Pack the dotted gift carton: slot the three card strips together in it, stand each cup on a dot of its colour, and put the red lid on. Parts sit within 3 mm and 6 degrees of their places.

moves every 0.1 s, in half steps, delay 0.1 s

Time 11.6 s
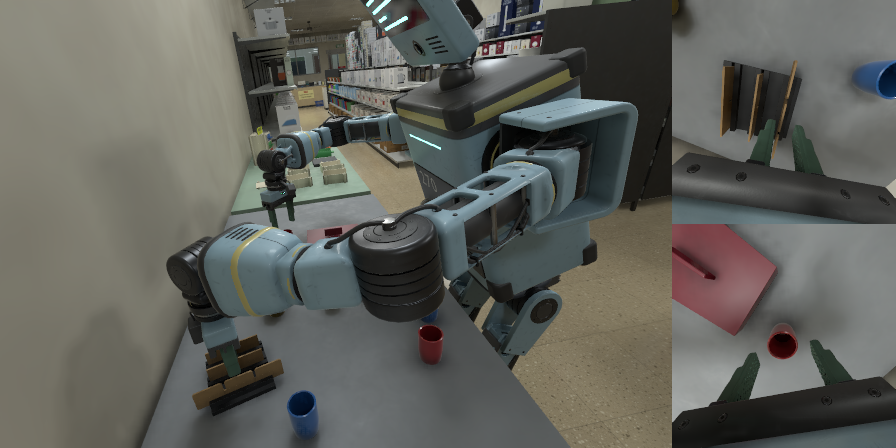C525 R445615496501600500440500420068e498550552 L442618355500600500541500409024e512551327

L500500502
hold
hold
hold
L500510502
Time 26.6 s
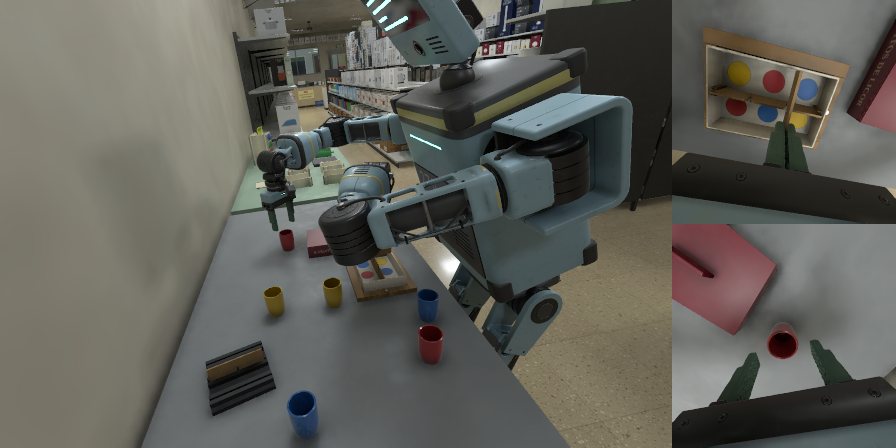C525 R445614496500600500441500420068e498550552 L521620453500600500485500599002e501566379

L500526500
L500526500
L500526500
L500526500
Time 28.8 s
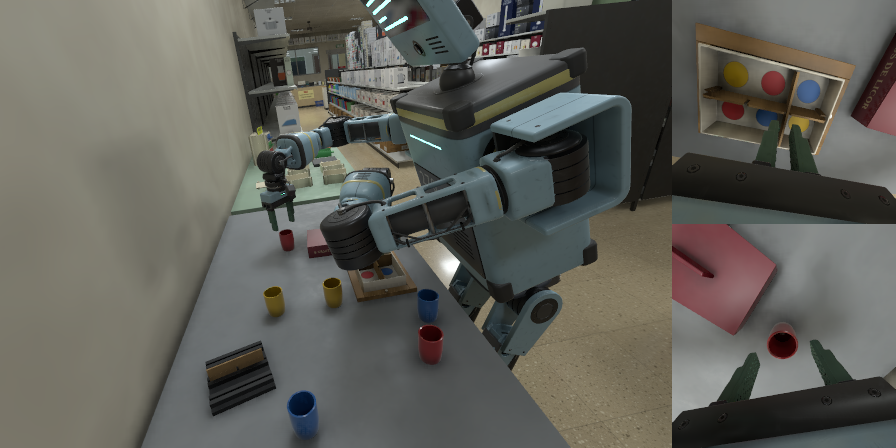C525 R445614496500600500441500420068e498550552 L520618453500600500485500599016e500564377

L444476439498494500508
L430490425500494500500
L425498418500492500500
L425500418500492500500
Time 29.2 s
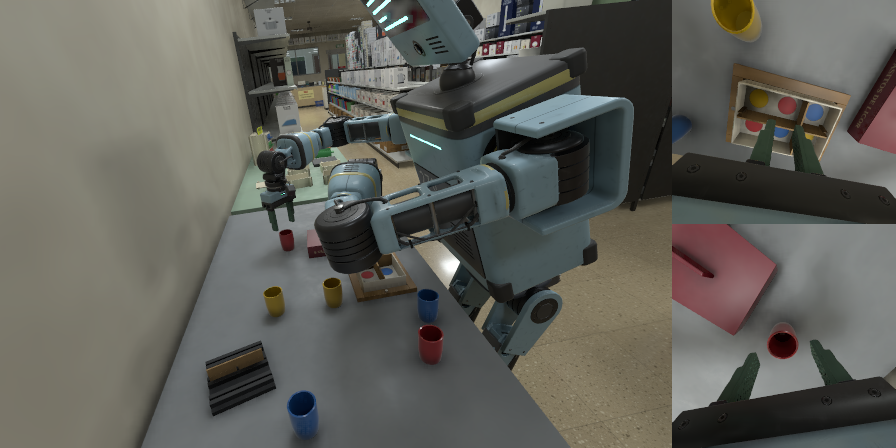C525 R445614496500600500441500420068e498550552 L507614439500600499481501598024e500561360

L423500418500492500500
L423500418500492500500
L423502418500492500500
L423500418500492500500
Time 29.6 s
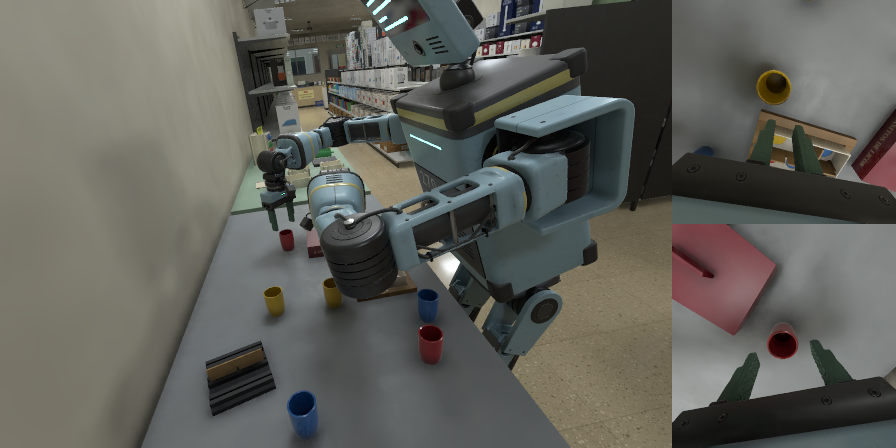C525 R445614496500600500441500420068e498550552 L491614421501600500475500597024e505559344

L423500418500492502500e520482446
L425500418500494502500
L425500418500494500500
L425500418500492500500
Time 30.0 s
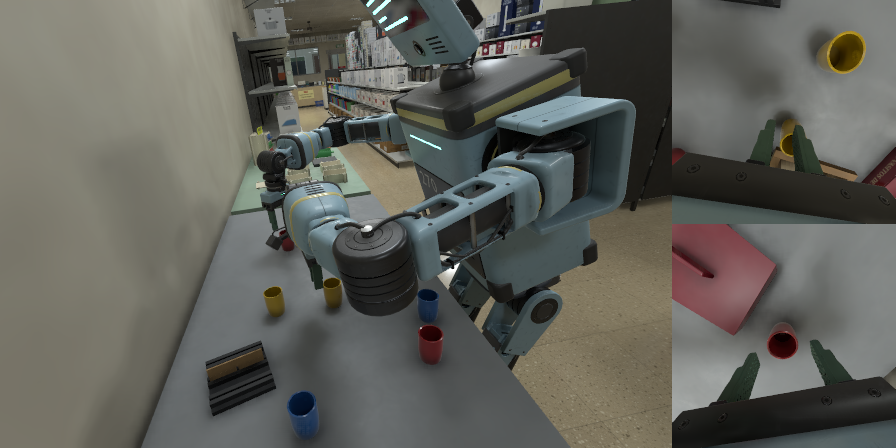C525 R445614496500600500441500420068e498550552 L474614404500600500470500595024e509556333

L423500418500492502500
L423500418500492502500
L425500418500492500500
L425500418498492500500
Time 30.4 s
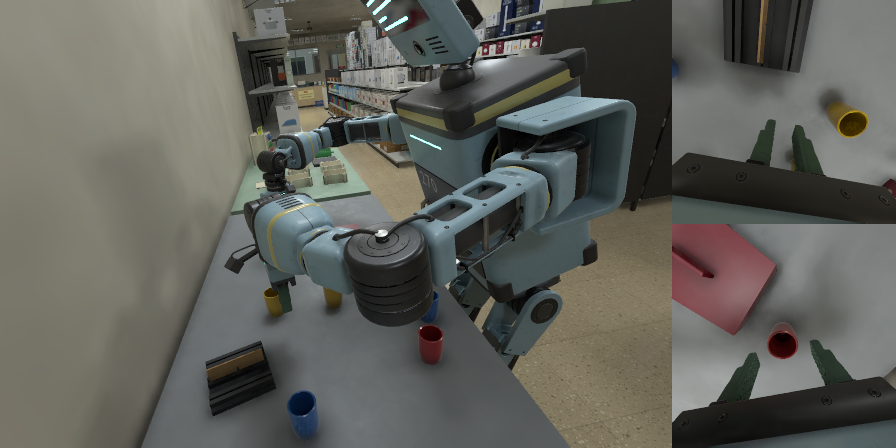C525 R445614496500600500441500420068e498550552 L458614386500600500464500593024e511555330

L430502425498492502500
L439504434500494502500
L455512451500496500500
L474524474
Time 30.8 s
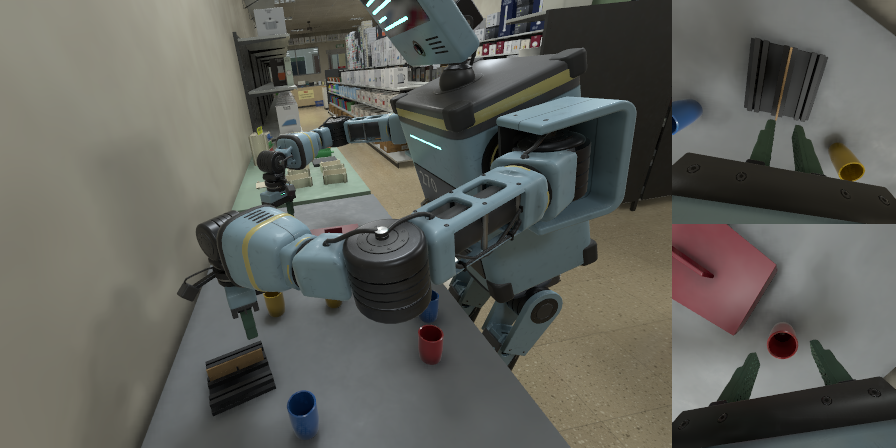C525 R445614496500600500441500420068e498550552 L444614370500600500459500591024e510555331

L489526492
L498514498
hold
hold
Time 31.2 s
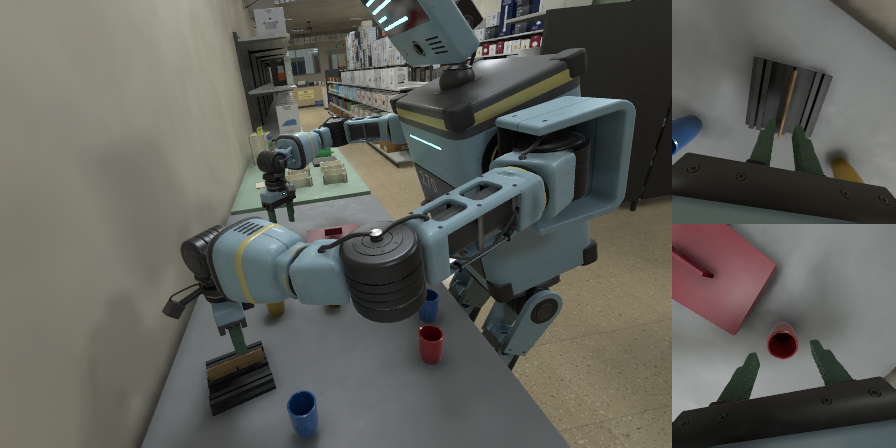C525 R445614496500600500441500420068e498550552 L441618368501600500459500591024e509556333

hold
L500512500
L500524500
L502536500
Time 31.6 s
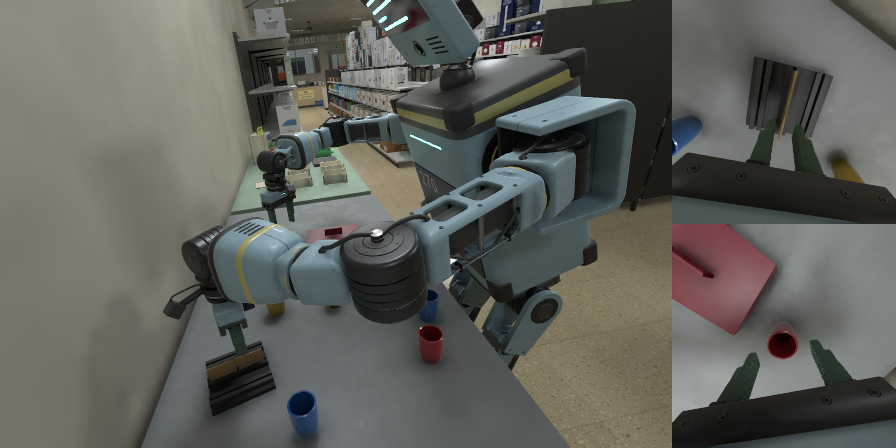C525 R445614496500600500441500420068e498550552 L441620368501600500459500591024e509557333

L500540502
L500536502
L500526500500500502476
L500514500
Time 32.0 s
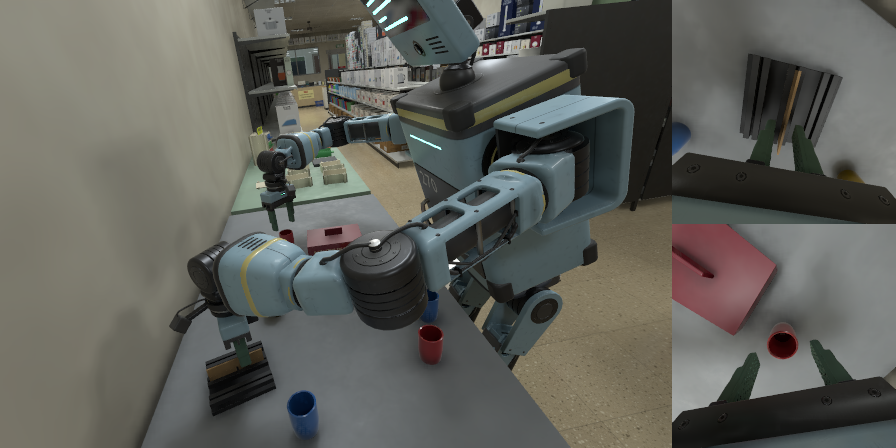C525 R445614496500600500441500420068e498550552 L442628368500600500459500591024e510561334

L500508500
hold
hold
hold
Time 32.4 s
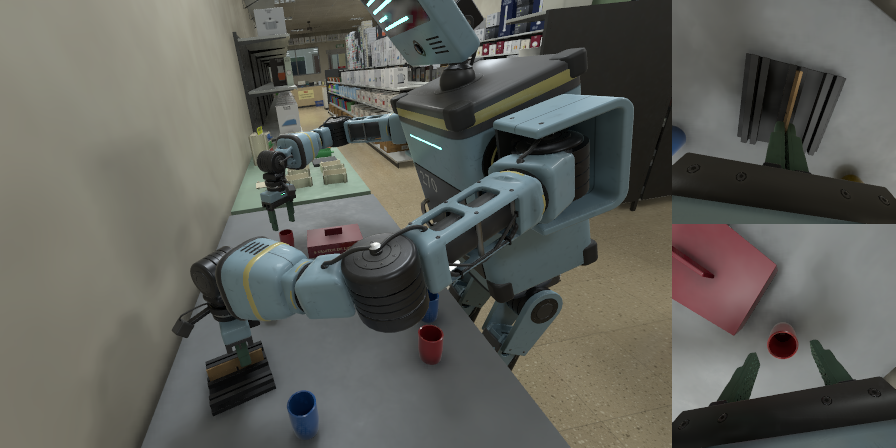C525 R445614496500600500441500420068e498550552 L442629368500600500459500591002e510561334

L500500500
L500484500
L500462500
L502436502
L507426505
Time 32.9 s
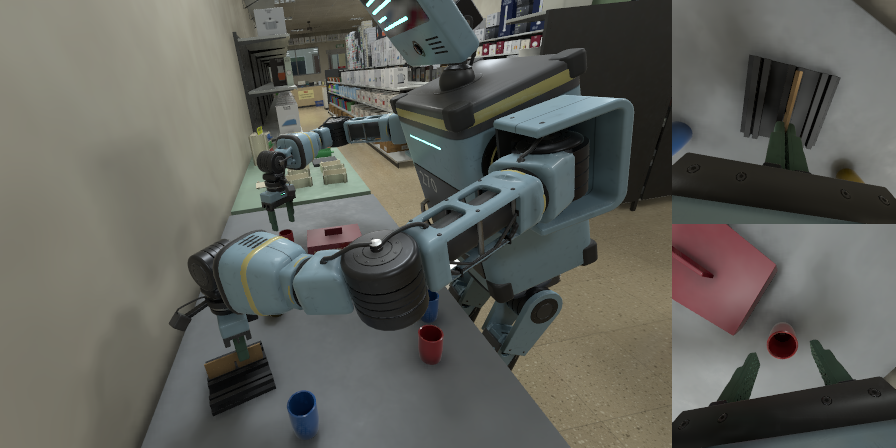C525 R445614496500600500441500420068e498550552 L442621368499600500459500591002e510558332

L525436520500502498500
L546458541500504498500
L562478558500506500500
L573492565500506500500e510494485
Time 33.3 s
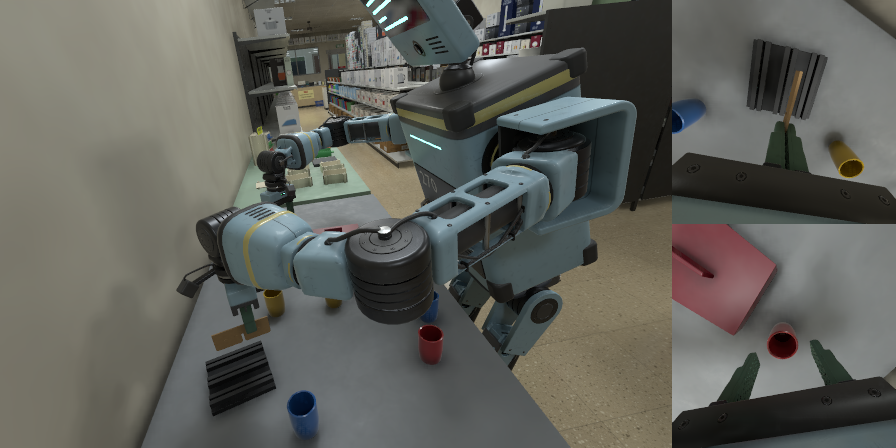C525 R445614496500600500441500420068e498550552 L451611376499600500462500592002e511554328

L579500568500508498500
L581500571500508498500
L581504571500508498500
L580502573500508500500
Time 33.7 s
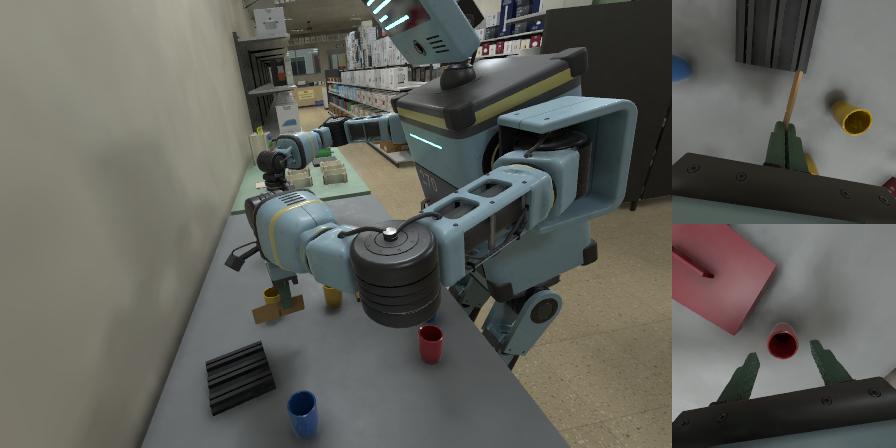C525 R445615496500600500441500420068e498550552 L468611391500600500467500594002e512554328

L581500571500508500500
L581500571502508498500
L579502570502508498500
L579502570500508498500
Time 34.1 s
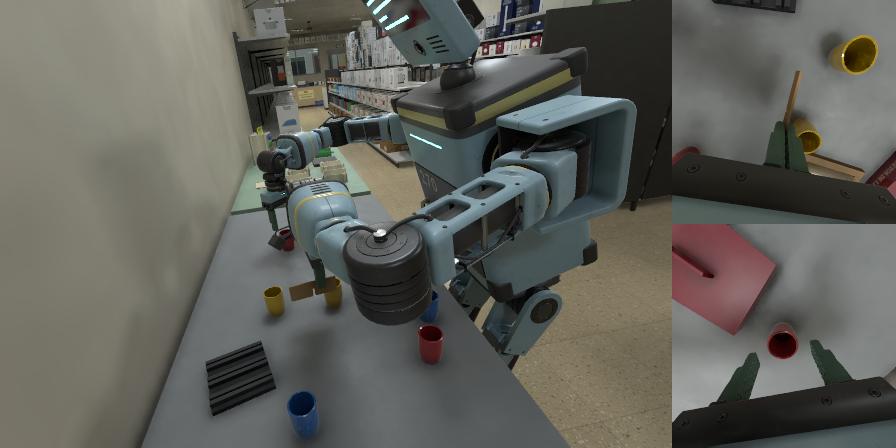C525 R445614496500600500441500420068e498550552 L485611406500600500473500596002e509557333

L578500572500508500500e475504547
L580500573500508500500
L581500571500508498500
L581500571500508498500
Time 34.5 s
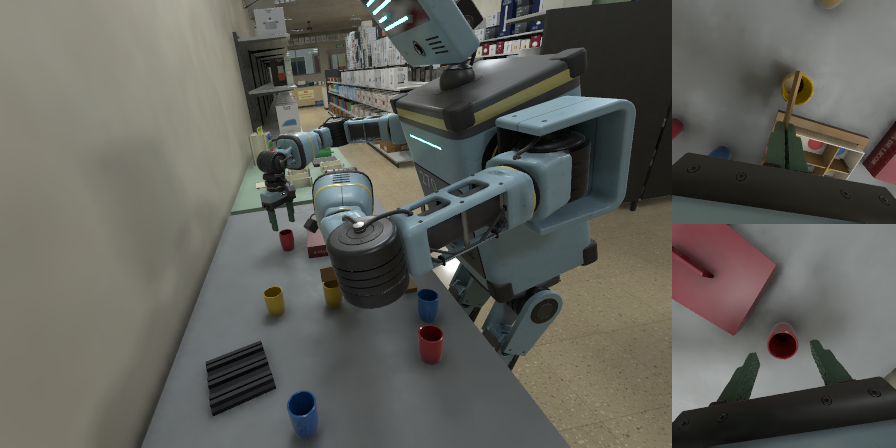C525 R445614496500600500441500420068e498550552 L502611422500600500478500598002e504558344

L581500571500508500500
L577502568500508500500
L566512558500506498500
L550524544500504498500
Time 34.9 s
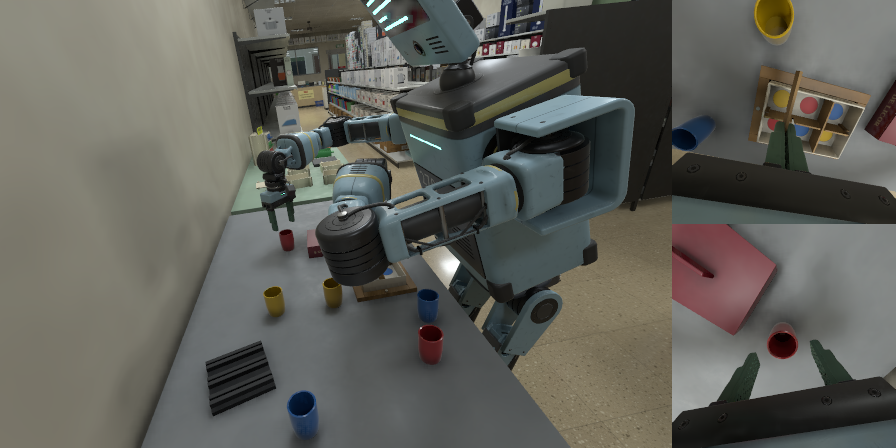C525 R445614496500600500441500420068e498550552 L519612436500600500484500599002e500562361

L528532526
L510532512
L502520502
hold
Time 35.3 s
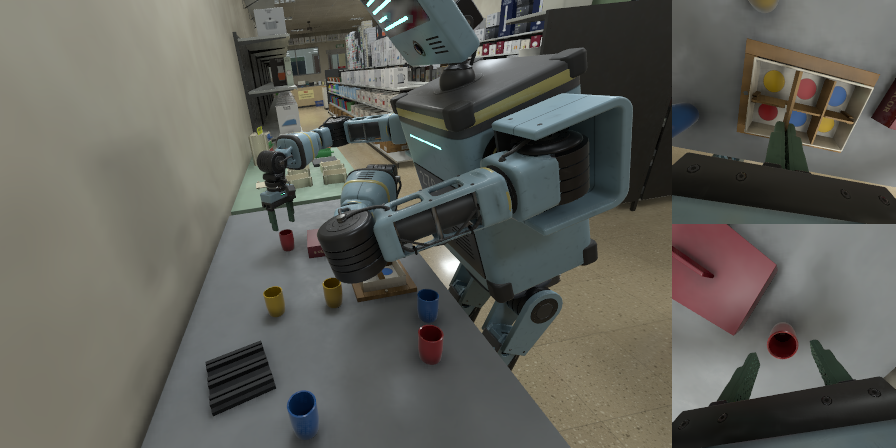C525 R445614496500600500441500420068e498550552 L523618439501600500485500599002e501565366

hold
hold
R500506502 L502504500
R500512502 L502510500
R502516502 L500518500
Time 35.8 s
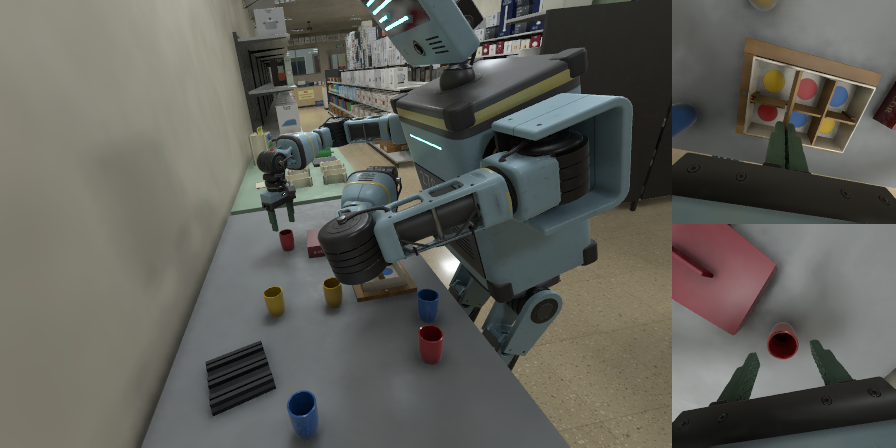C525 R445616497500600500441500420068e498550552 L523619440500600500485500599002e501566366

R502514502 L500522500
R500518502 L500524498
R500522502 L500526500
R500524502 L500526500
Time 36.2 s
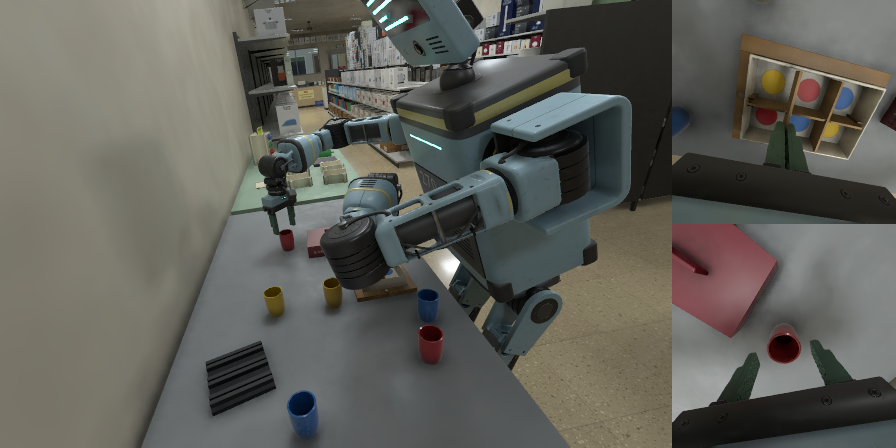C525 R445620497500600500441500420068e498552552 L523624439500600500485500599002e502569365

R500524500 L500524500498500500500
R500518500 L498520500
R500514500 L500522500
R500512500 L500522498e502504498
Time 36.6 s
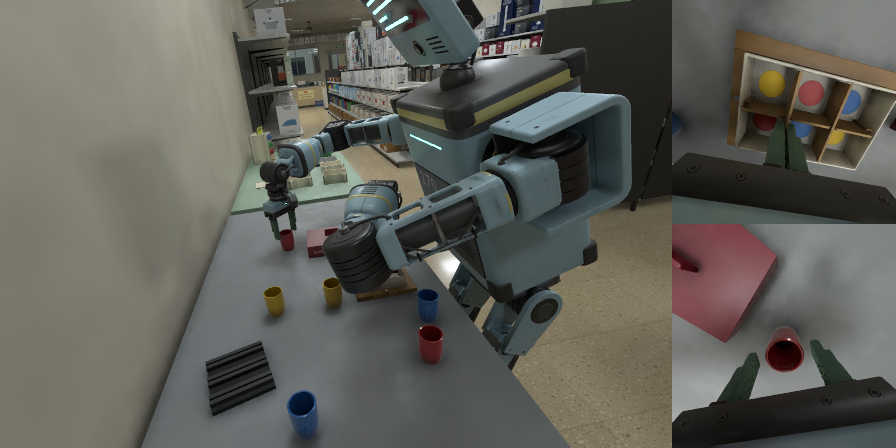C525 R445624497500600500441500420068e498554552 L523629440500600499485501599002e503571366

R500512500 L500520498
L500512500
hold
hold
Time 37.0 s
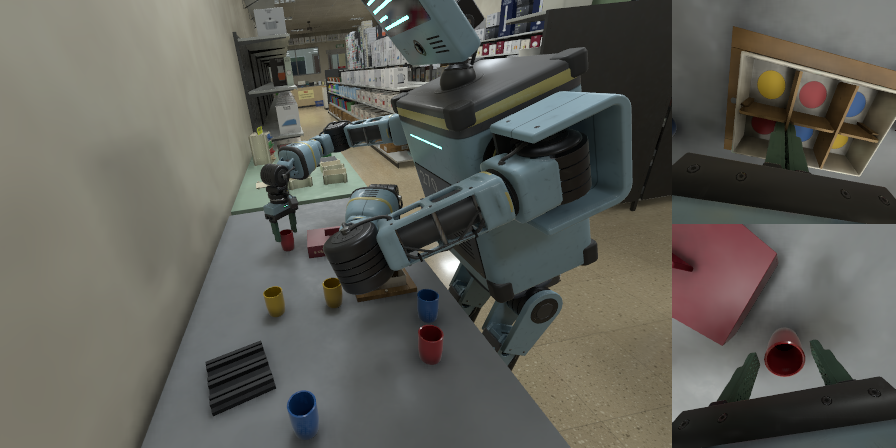C525 R445625497500600500441500420068e498554551 L523630439500600499485501599002e503571366

R498502500500500500475 L500510500500500500514
hold
R500502500 L500506500
hold
hold
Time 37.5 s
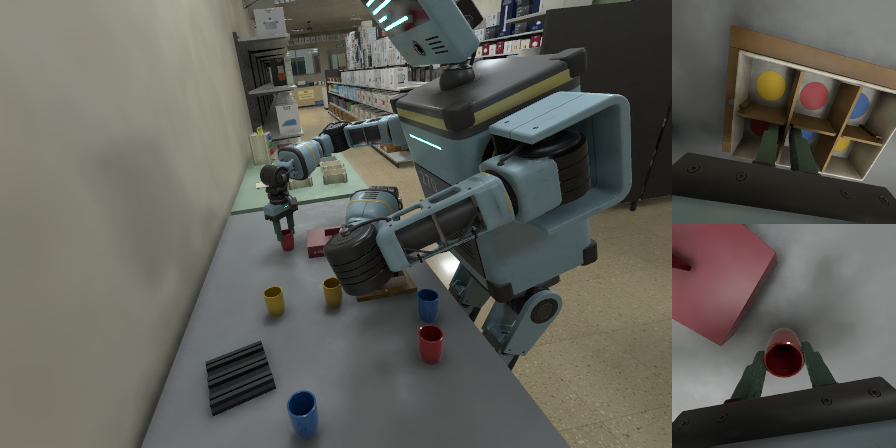C525 R445626497500600500441500419046e498554551 L523631439500600499485501599016e503572366

R500496500 L500496500
R500480500500500500496 L500482500
R500458500 L500462500
R500432500 L500440498
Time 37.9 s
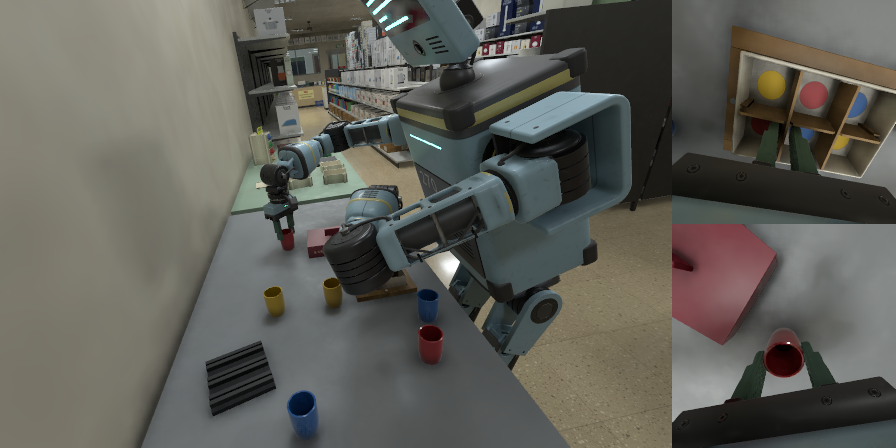C525 R445623497500600500441500420046e498553552 L523629439500600499485501599016e502570366

R507414497 L497428493500502500500
R523422483 L488438472500506500500
R543444466 L475458448500510500540
R564472449e498486500 L465480424500514500540
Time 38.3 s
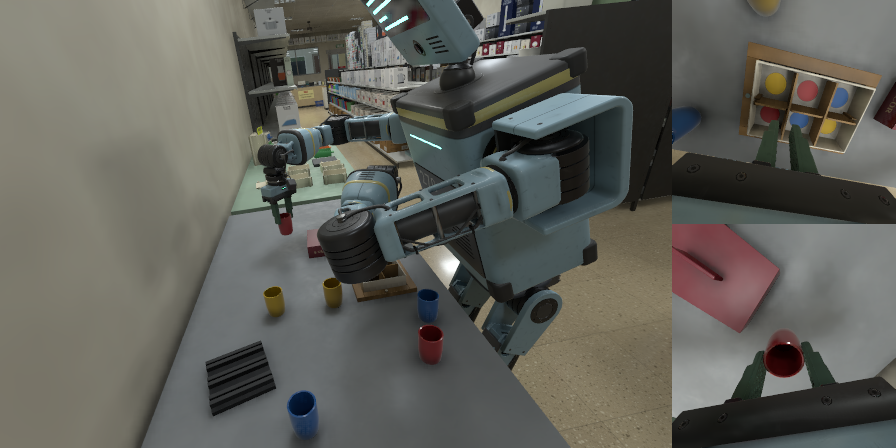C525 R448607495500600500441500420046e499547553 L521615435500600499488501599016e501562359

R576490436e493492493 L459494411500518498540
R585500432e488500486 L455500406500522500537
R587500430500500500500 L455502406500522500500
R589502430 L456502404498522500500
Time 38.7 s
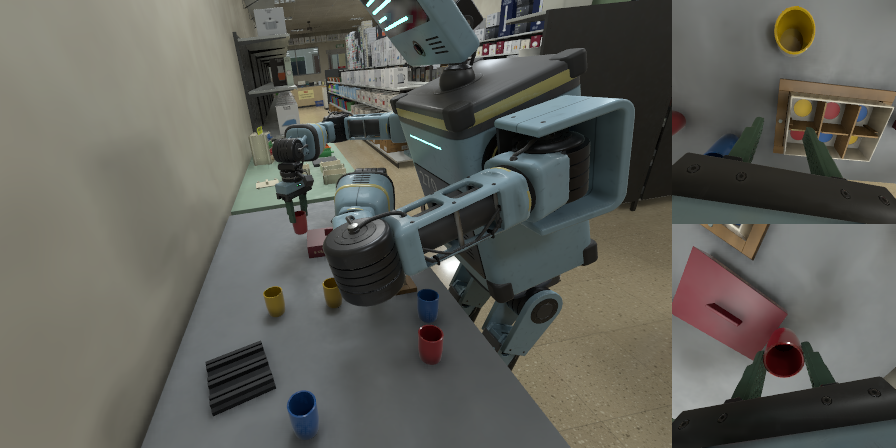C525 R465604481500600500440500420046e496547551 L512614416500600500502500600067e507559337

R587502430 L454500404498522500500e550474410
R587500430 L454500402500522500500e555474415
R585500430 L454502402500520500500e558480422
R587502430 L456502402500522500500
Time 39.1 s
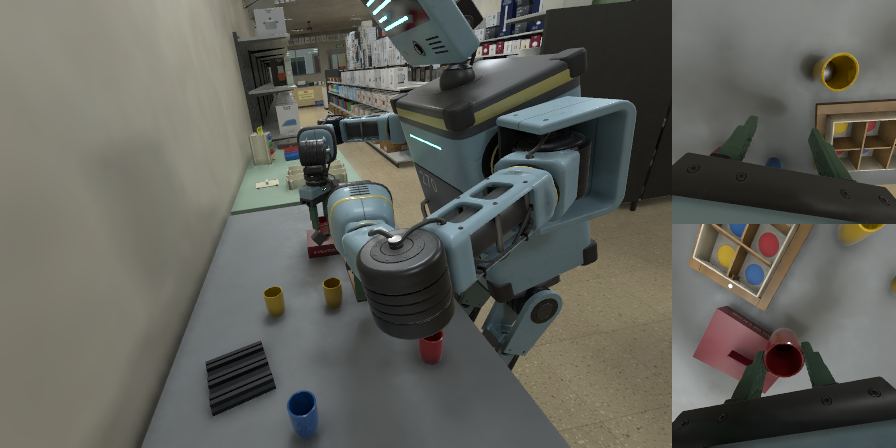C525 R484605466500600500441500420046e490548541 L502614396500600500518500598068e519554318

R585500432 L456500404500522502500
R583500433 L456500404498522502500
R578500439 L454500404498522500500
R559500454 L453500406500522500500
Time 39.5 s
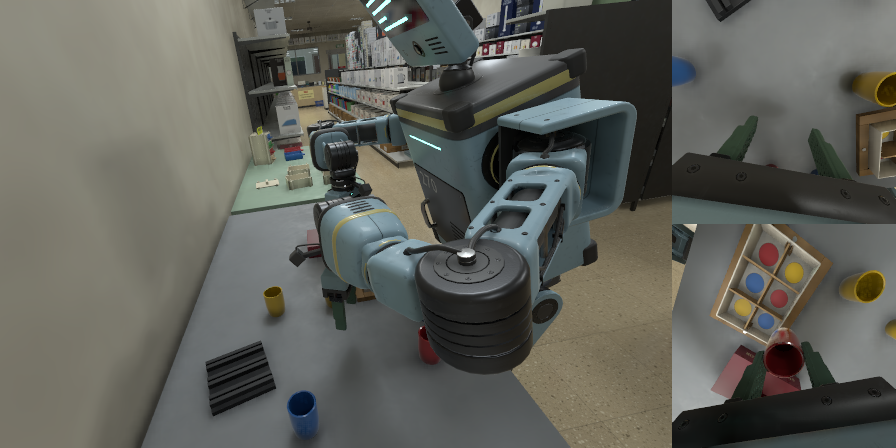C525 R500605453500600500441500420046e483550528 L494614377500600500531500595068e529552309

R537500469e487498452 L455500406500522500500
R518500485 L456500404500522500500
L456500404500522502500
L457502409498520502500e522490487
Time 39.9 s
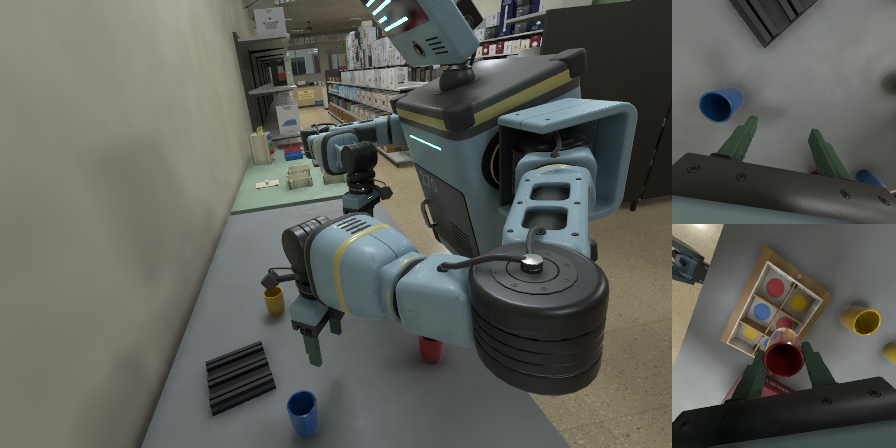C525 R510605445500600500441500420046e480550517 L483614354500600500548499588068e540550301

L462502417498518500500e513490492
L471500439500514500500e509494495
L482502461500510500500
L491498480
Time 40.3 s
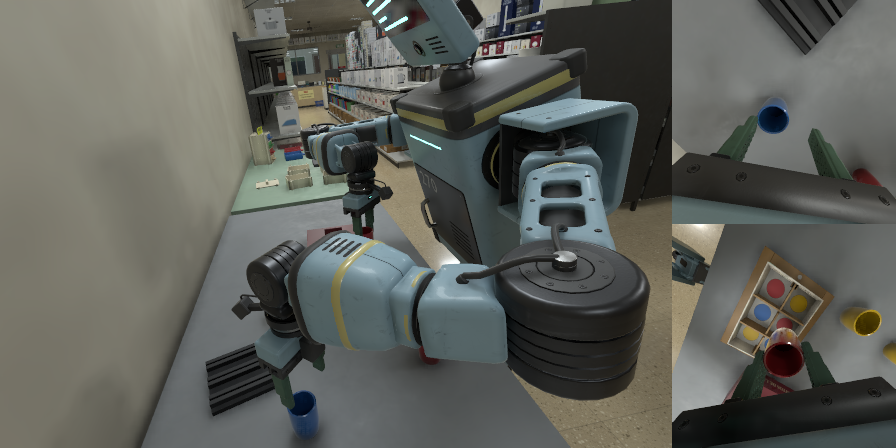C525 R510605445500600500441500420046e480550517 L475615338500600500558499581068e542548300

hold
hold
hold
R500520498 L500508500
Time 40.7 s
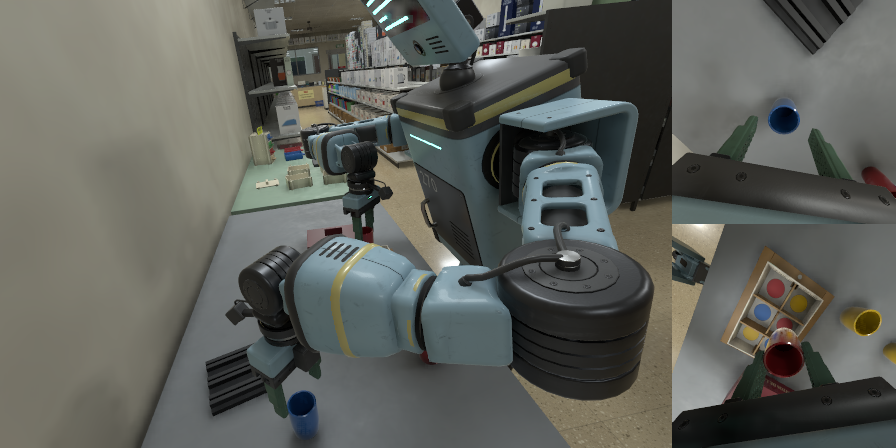C525 R510605445500600500441500420046e480550517 L475614337500600500559500581068e542549300

R501542496 L500514500
R501554496500502500500 L500520500
R500556498 L498520502
R500554500 L500524500
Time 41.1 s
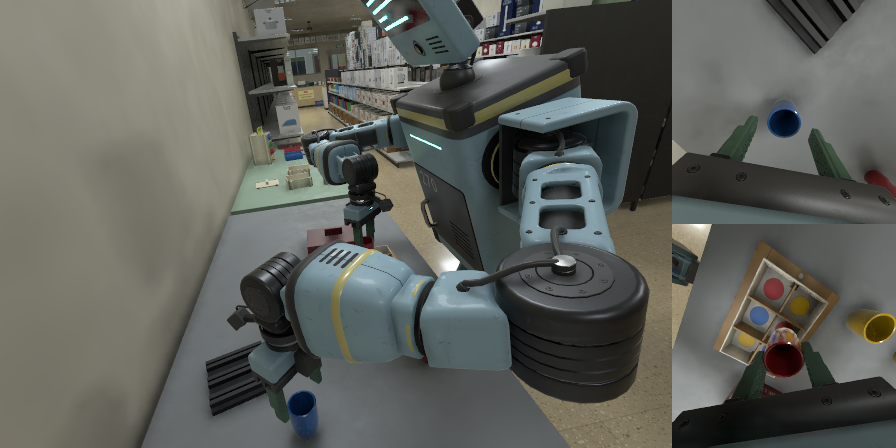C525 R510615445500600500440500420046e481557517 L475618337500600500559500581068e541550301

R498548500 L500524500
R500534500 L500524500
R500522500 L500520500
R500514500 L500516500
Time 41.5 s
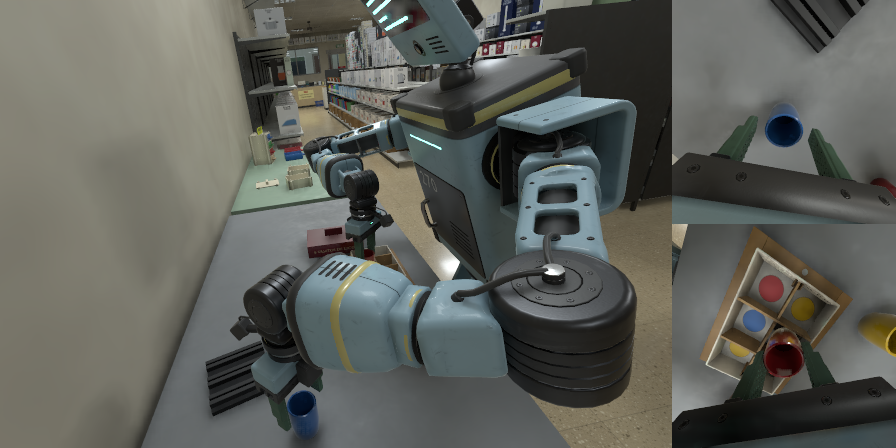C525 R510623445500600500440500420046e482562517 L474623337500600500559500581068e541552301

R500510500500500500512 L500514500500500500474
L500510500
hold
hold
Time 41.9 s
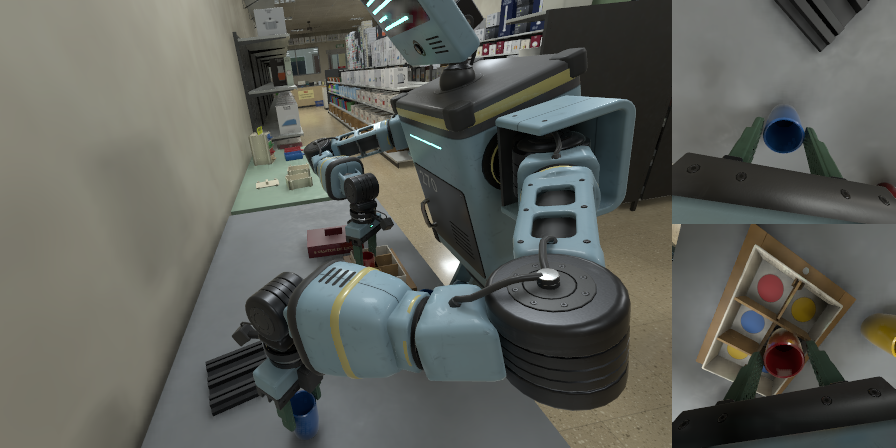C525 R510625445500600500440500420058e482563517 L475625337500600500559500581047e541553301

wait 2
R500498500 L500500500500500500494
R500482500
R498462500 L500498500
R482446499 L500480500
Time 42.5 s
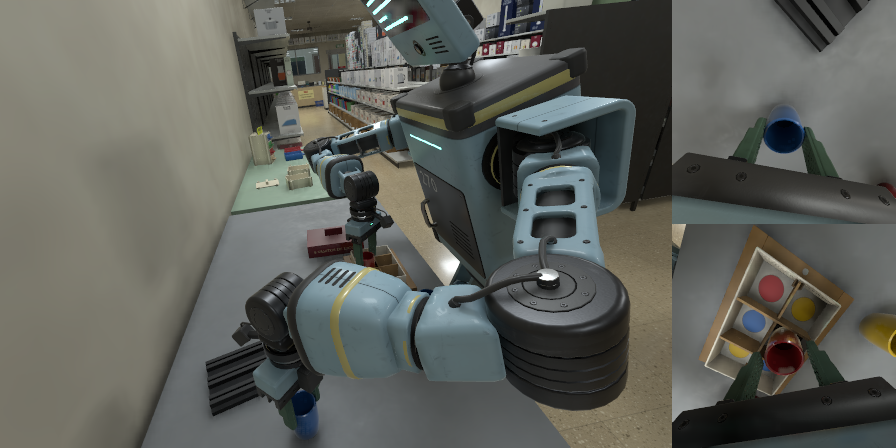C525 R510621445500600500440500420058e482560517 L475625337500600500559500581047e541553301

R464444499 L500456500
R438462497 L503430509
R413484497e501476518 L507414523
R399496497e502482516 L514424555
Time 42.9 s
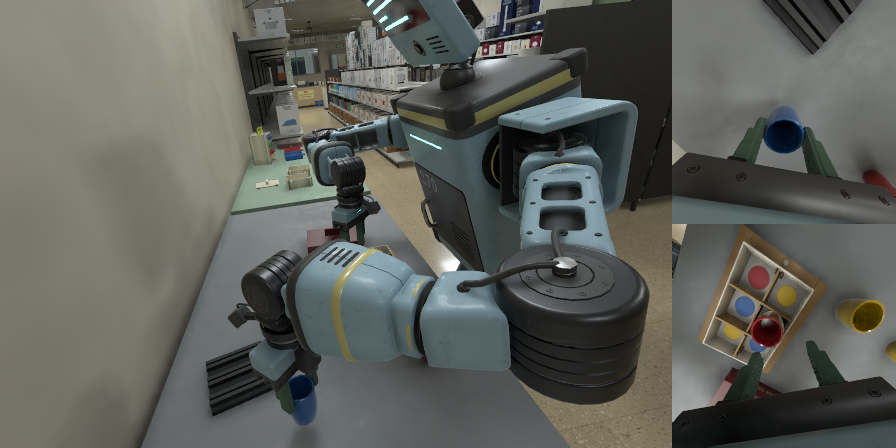C525 R497612444500600500440500420058e481554520 L475612339500600500559500581047e542548300

R394500494e501488508 L522448584
R392500494e498492500 L527476601
R391500496e497494491 L529494607e458494526
R391500496500498500500e494496485 L530502610e451498533
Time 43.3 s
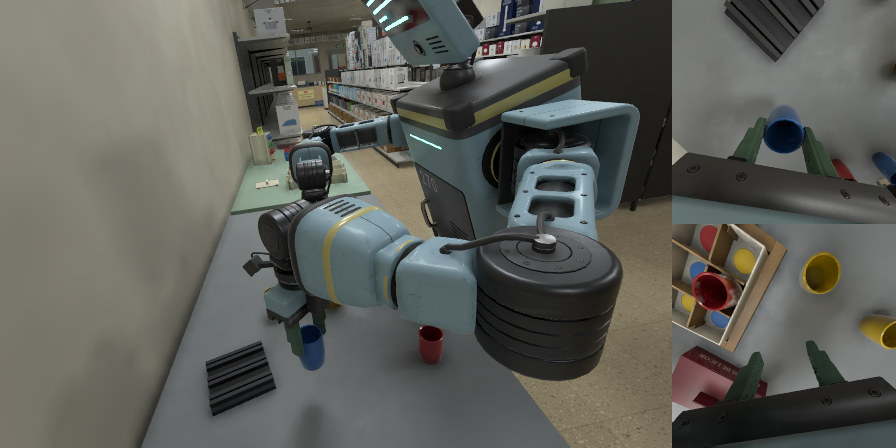C525 R473613443501600500440500420058e481552520 L481605359500600500559500581047e534546304

R392498494e493494477 L528500609e448500539
R392500494 L530502610
R392498494 L530500610
R398500493 L530502610
